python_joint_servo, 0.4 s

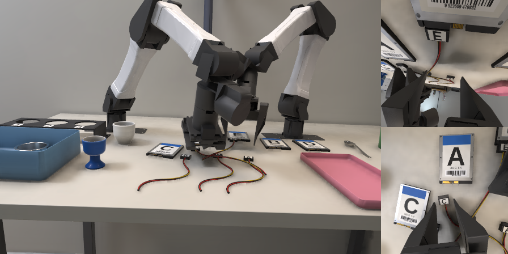R joints 43 40 81 76 79 32, 259 -38 18, -34 -7 -94, -17 99 -1, 40. L joints 63 -14 143 22 118 41, 232 84 31, 62 -17 -77, 26 97 -1, 75. Camera 938 -71 224, -97 2 -23, 1 100 4
right.servo_j([0.754, 0.694, 1.416, 1.332, 1.386, 0.561])
right.gripper.move(0.040)
left.servo_j([1.100, -0.252, 2.501, 0.377, 2.064, 0.713])
left.gripper.move(0.075)

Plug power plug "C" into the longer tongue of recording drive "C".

right.servo_j([0.754, 0.694, 1.424, 1.325, 1.386, 0.561])
